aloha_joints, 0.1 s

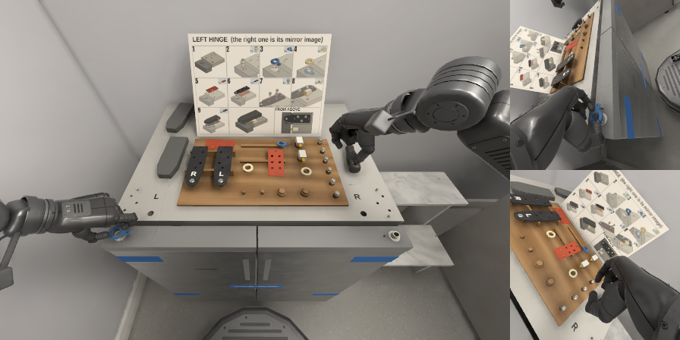R joints 75 58 -50 121 71 -83 32, 468 -204 127, 0 0 -100, 91 43 0, 9, tips 18 30 106, 18 64 107, 6 44 74, -10 40 66, -21 39 60. L joints 59 100 -68 131 101 -39 -40, 331 321 6, 12 7 -99, -49 87 0, 13, tips 17 -27 107, 17 -66 108, 6 -45 63, -10 -43 56, -22 -42 51. Torso joints 221. Base. Head 0 43. Camera 129 1 463, 65 0 -76, 0 -100 0
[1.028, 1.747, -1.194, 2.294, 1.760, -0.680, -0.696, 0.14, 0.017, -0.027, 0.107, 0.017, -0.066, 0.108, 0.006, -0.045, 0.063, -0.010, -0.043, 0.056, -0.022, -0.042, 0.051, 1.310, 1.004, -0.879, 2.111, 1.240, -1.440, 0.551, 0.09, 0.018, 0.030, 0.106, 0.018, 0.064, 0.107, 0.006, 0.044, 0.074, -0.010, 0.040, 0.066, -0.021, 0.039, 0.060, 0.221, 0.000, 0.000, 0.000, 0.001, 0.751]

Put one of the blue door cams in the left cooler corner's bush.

[1.020, 1.765, -1.223, 2.300, 1.769, -0.619, -0.747, 0.00, 0.017, -0.034, 0.104, 0.018, -0.059, 0.105, 0.006, -0.045, 0.062, -0.011, -0.043, 0.056, -0.022, -0.042, 0.051, 1.310, 1.004, -0.879, 2.111, 1.240, -1.441, 0.551, 0.09, 0.018, 0.030, 0.106, 0.017, 0.064, 0.108, 0.006, 0.044, 0.074, -0.010, 0.040, 0.066, -0.021, 0.039, 0.060, 0.221, 0.000, 0.000, 0.000, 0.001, 0.751]
